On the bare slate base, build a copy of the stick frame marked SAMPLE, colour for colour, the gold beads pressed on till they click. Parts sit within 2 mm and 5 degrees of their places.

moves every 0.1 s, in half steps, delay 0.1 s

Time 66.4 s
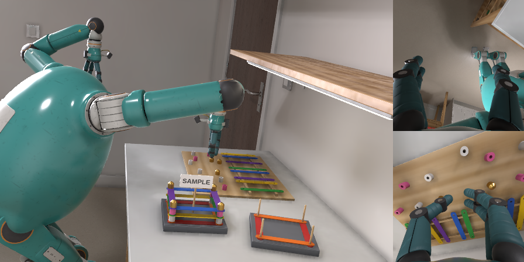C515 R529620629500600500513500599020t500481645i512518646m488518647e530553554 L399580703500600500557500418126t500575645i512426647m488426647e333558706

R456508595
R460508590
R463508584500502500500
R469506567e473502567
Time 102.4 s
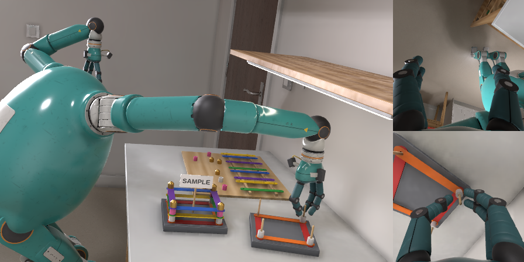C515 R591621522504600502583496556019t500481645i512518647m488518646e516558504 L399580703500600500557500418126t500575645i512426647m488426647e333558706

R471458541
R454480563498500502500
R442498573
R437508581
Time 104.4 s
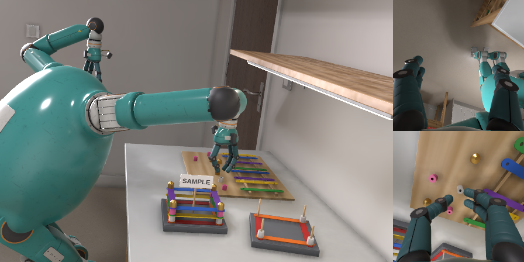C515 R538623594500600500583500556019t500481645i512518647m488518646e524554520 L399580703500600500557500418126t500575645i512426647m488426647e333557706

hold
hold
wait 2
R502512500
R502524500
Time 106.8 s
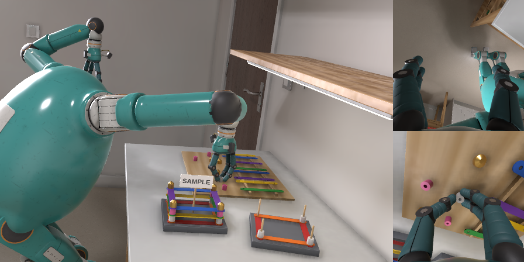C515 R537632595500600500583500556006t500488646i512511647m488512647e526557522 L399580703500600500557500418126t500575645i512426647m488426647e333557706

R500492500t500508496i500494497
R500480500t500508497i500493498m500493498
R502464496m500493498
R504448488i500493498
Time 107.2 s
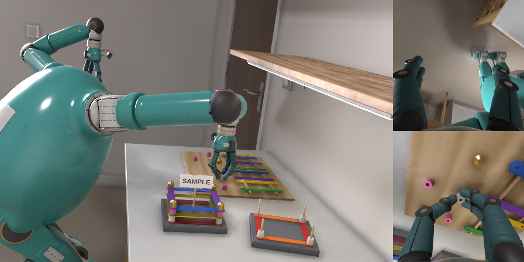C515 R537629595500600500583500556004t500490645i512510646m488512646e526557522 L399580703500600500557500418126t500575645i512426647m488426647e333557706

R510448467
R522464436500498498500
R531480415
R534488408500500498500
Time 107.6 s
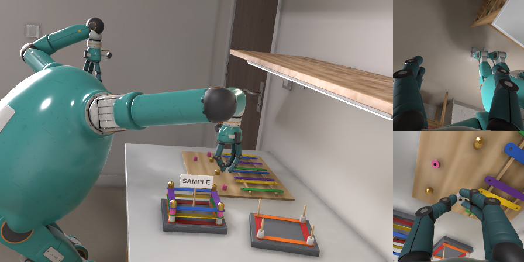C515 R541619585501600500583499556004t500489645i512510647m488511647e521554514 L399580703500600500557500418126t500575645i512426647m488426647e333557706

R532490405
R532488405500500498500
R534488406
R534486408
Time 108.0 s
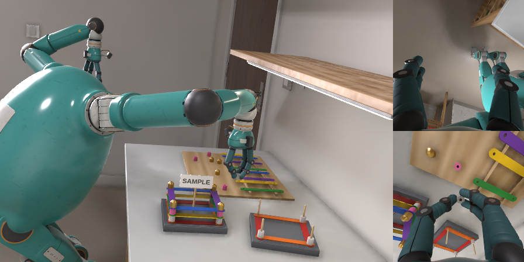C515 R548616564502600501583498556004t500489645i512510647m488511647e511554499 L399580703500600500557500418126t500575645i512426647m488426647e333557706

R532482407500500498500
R532478409e458502462
R532482409502500498500e464510467
R532490409e469508474
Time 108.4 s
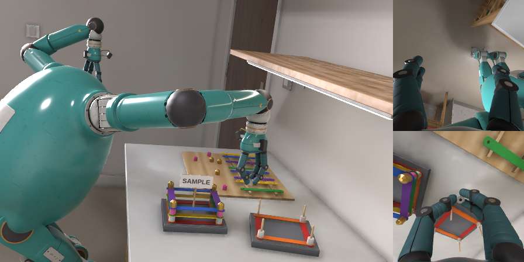C515 R555612543503600502583497556004t500489645i512510647m488511647e501554489 L399580703500600500557500418126t500575645i512426647m488426647e333557706

R531498415
R528500425
R519504446500500498500
R513508465
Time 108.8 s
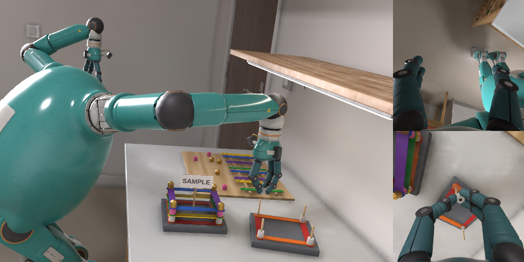C515 R562612525503600503583496556004t500489645i512510647m488511647e495555485 L399580703500600500557500418126t500575645i512426647m488426647e333557706

R507508481
hold
hold
hold
hold
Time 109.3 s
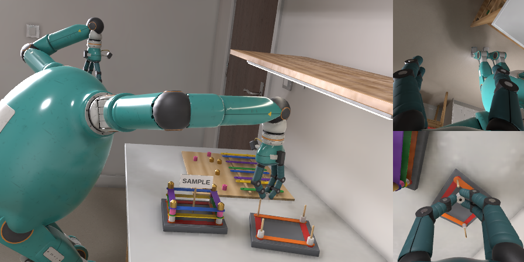C515 R563613522504600503582495556004t500489645i512510647m488511647e494555484 L399580703500600500557500418126t500575645i512426647m488426647e333557706

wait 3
R493502509500502498500
R486504518
R486506516500500498500
R491508511
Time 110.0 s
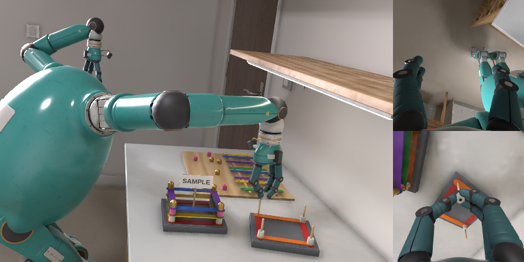C515 R561613524504600503583495556004t500489645i512510647m488511647e493555484 L399580703500600500557500418126t500575645i512426647m488426647e333557706

R498510504
R500514500
R500520500
R500528500
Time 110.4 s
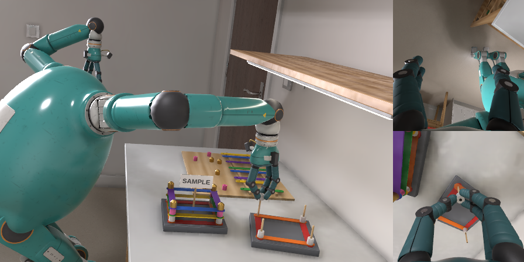C515 R560616525505600503583494556004t500489645i512510647m488511647e493555483 L399580703500600500557500418126t500575645i512426647m488426647e333557706

R500538500
R500544502
R500538500
R500530500
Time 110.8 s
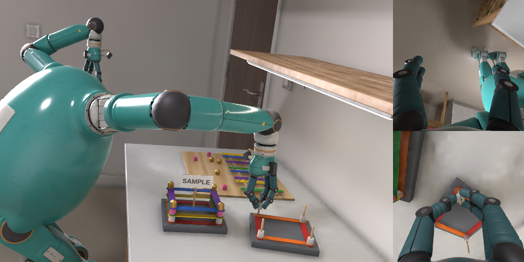C515 R560624525505600503583494556004t500489645i512510647m488511647e493555484 L399580703500600500557500418126t500575645i512426647m488426647e333557706

R500516500
hold
hold
hold
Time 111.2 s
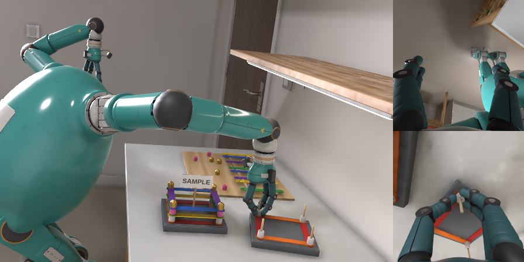C515 R560628525505600503583494556004t500489645i512510647m488511647e494554484 L399580703500600500557500418126t500575645i512426647m488426647e333557706

Rm500493497
Rt500504499i500497499m500496499
Rt500501500i500499500m500500501
Rt500499500i500502500m500502500
Rt500497500i500503500m500503500
Rt500496499i500504499m500504499
Rt500493500i500507500m500506500
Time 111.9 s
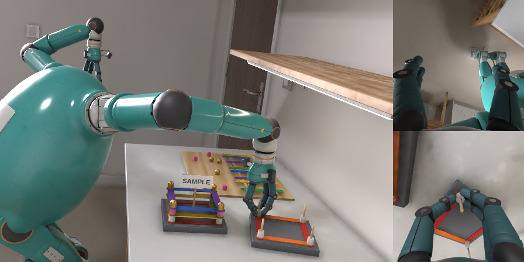C515 R560628525505600503583494556008t500487646i512512647m488513647e494554484 L399580703500600500557500418126t500575645i512426647m488426647e333557706

Ri500506500m500504500
Ri500504500
Rt500499500
hold
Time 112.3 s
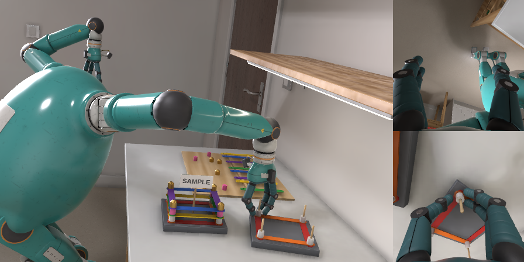C515 R560628525505600503583494556020t500481646i512518647m488518647e494555484 L399580703500600500557500418126t500575645i512426647m488426647e333557706

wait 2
R500492500
R500478500
R500458500
R500440500e495506495
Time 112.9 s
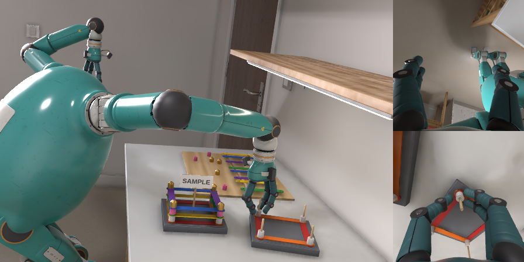C515 R560626525505600503583494556020t500481646i512518647m488518647e494554484 L399580703500600500557500418126t500575645i512426647m488426647e333557706

R500436514498496500500
R499452542498490500500
R499474572500482502500
R500496593500478502500
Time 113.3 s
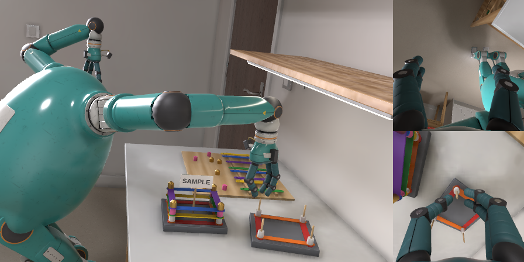C515 R560613529505600503581494559020t500481646i512518647m488518647e494555484 L399580703500600500557500418126t500575645i512426647m488426647e333558706

R499508603500476502500
R498512607500474502500
R496512606500474502500
R498512607500474500500
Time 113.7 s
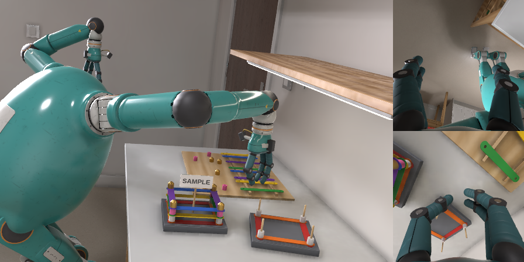C515 R560614551503600503569496573020t500481646i512518647m488518647e506554494 L399580703500600500557500418126t500575645i512426647m488426647e333558706

R499512605500474500500e552496567
R499512605500474500500
R499508605500476500500
R499512605498476502500
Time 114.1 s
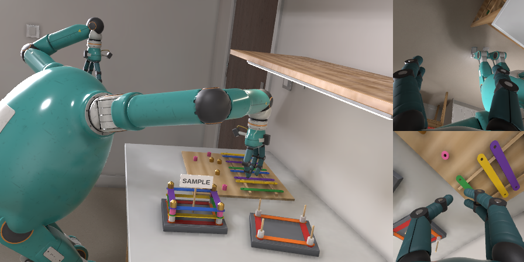C515 R559616575502600503553496585020t500481646i512518647m488518647e518554509 L399580703500600500557500418126t500575645i512426647m488426647e333558706

R499512605500474502500
R498512607500474500500
R499510605500474500500e527504592
R498510607500474500500e520504595
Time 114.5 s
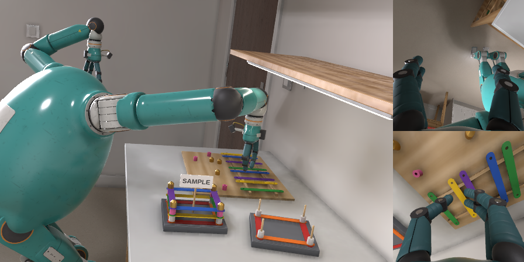C515 R559619598501600502536498593020t500481646i512518647m488518647e527555528 L399580703500600500557500418126t500575645i512426647m488426647e333558706

R498510607500476500500e514510597
R498512607498474500500e507514602
R498512607498474498500e500514607
R498512607500474498500e492516606
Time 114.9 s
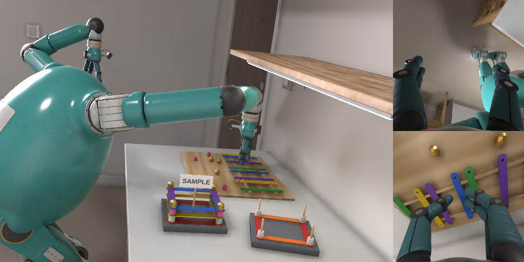C515 R559621622500600501517499599020t500481646i512518647m488518647e531557551 L399580703500600500557500418126t500575645i512426647m488426647e333557706

R499510603500476500500e484518607
R499510601500476500500
R499508587500478498500
R500508566500484498500
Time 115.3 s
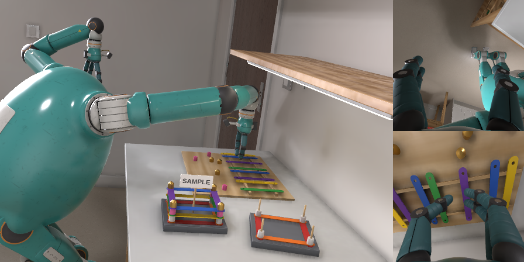C515 R558623645499600500498500600020t500481646i512518647m488518647e528562576 L399580703500600500557500418126t500575645i512426647m488426647e334558706

R500506544500490498500
R501502526500494500500
R501500510
hold
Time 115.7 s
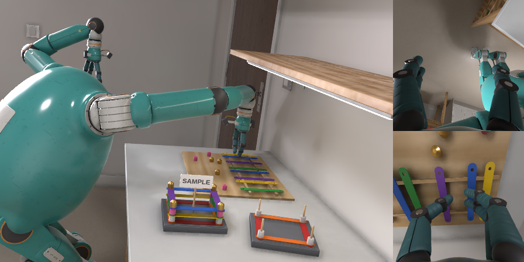C515 R558625655499600500488500599020t500481646i512518647m488518647e522565589 L399580703500600500557500418126t500575645i512426647m488426647e334558706

R500500500
hold
hold
B502502500
B508509500
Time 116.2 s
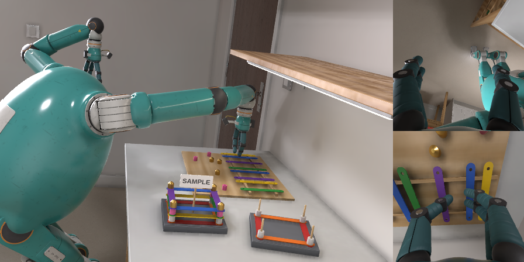C515 R558625656500600500488500599020t500481646i512518647m488518647e522565590 L399580703500600500557500418126t500575645i512426647m488426647e333558706

B517518500
B522523500
R501504508 B522523500
B518518500
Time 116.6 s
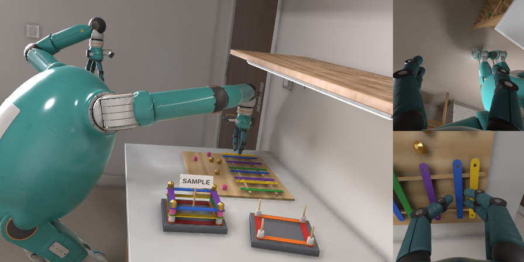C515 R559625665500600500488500599020t500481646i512518647m488518647e524565598 L400580712500600500557500418126t500575645i512426647m488426647e335558715

B509509500
hold
hold
hold
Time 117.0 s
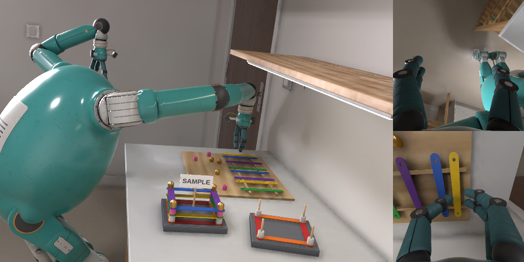C515 R561625672499600500488500599020t500481646i512518647m488518647e525565606 L402580720500600500557500418126t500575645i512426647m488426647e336558722

hold
hold
hold
hold
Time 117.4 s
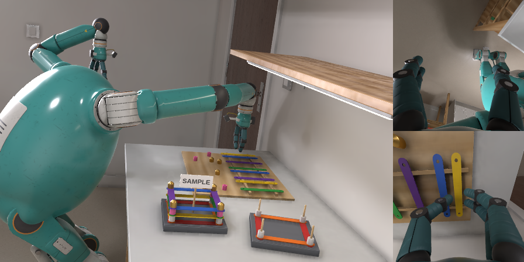C515 R561625671500600500488500599020t500481646i512518647m488518647e525565605 L402580719500600500557500418126t500575645i512426647m488426647e336558721

R498512500t500505500i500495500m500494500
R494524501
R496526499t500505500i500495500
R500518500t500503499i500498499m500497499
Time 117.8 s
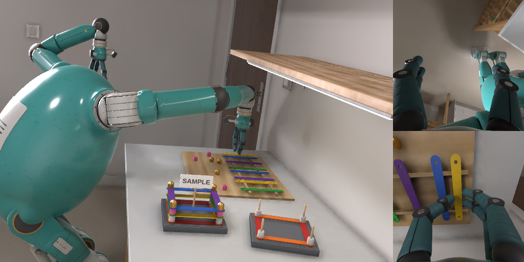C515 R560628672499600500488500599012t500485646i512514647m488514647e525567605 L402580719500600500557500418126t500575645i512426647m488426647e336558721

R500510500t500507497i500495498m500494498
Rt500501500i500499500m500499500
Ri500501500
Rt500501500i500499500m500498499
